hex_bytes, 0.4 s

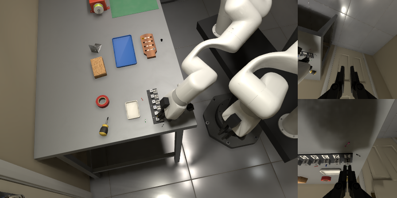R -22 982 421, -49 87 -8, 15 0 -99, 2. L 207 858 289, -36 91 -22, 52 0 -85, 13. Camera 1042, -7 89 45, 100 8 0

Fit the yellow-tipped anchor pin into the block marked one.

84980B8828077B47FCFA0800800800800800800DA9
